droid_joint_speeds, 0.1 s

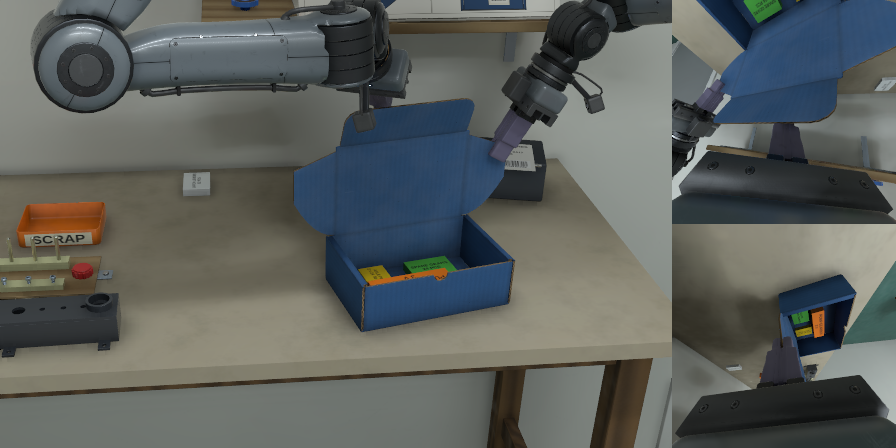R joints -5 43 -29 111 -65 -27 15, 266 -152 183, -1 50 -87, -100 -3 0, 2. L joints -9 37 -80 132 58 -45 -6, 240 38 280, 62 -35 -70, 48 88 -1, 0. Torso joints 683. Base. Camera -969 351 746, 87 -18 -47, -19 -98 2

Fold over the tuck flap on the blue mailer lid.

[0.01, 0.00, 0.00, 0.00, -0.01, 0.00, 0.00, 1.00, -0.07, 0.01, -0.07, -0.33, -0.15, 0.29, 0.31, 1.00, -0.001, 0.000, 0.000, 0.00]
